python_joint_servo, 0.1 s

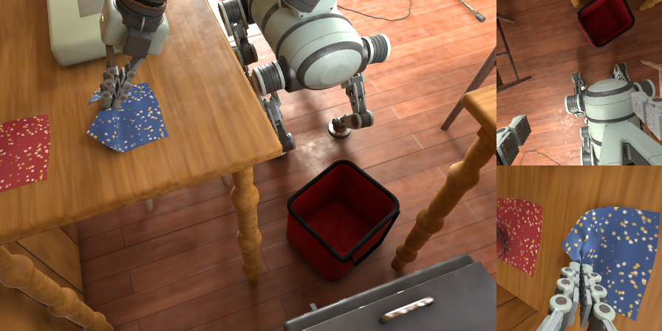R joints 82 -5 56 80 93 93 111, 547 -592 823, -2 -51 -86, 5 86 -51, 2. L joints 128 38 -86 107 -53 106 -105, 403 108 933, 0 0 -100, 0 -100 0, 116. Torso joints 139. Camera 1061 -516 1276, -55 16 -82, 33 94 -4
right.servo_j([1.439, -0.085, 0.972, 1.397, 1.630, 1.620, 1.934])
right.gripper.move(0.002)
left.servo_j([2.228, 0.669, -1.506, 1.868, -0.918, 1.846, -1.830])
left.gripper.move(0.116)
torso.move(0.139)

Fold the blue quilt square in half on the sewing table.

right.servo_j([1.323, -0.160, 0.874, 1.498, 1.631, 1.559, 1.964])
right.gripper.move(0.000)
left.servo_j([2.231, 0.668, -1.504, 1.864, -0.916, 1.848, -1.832])
torso.move(0.137)
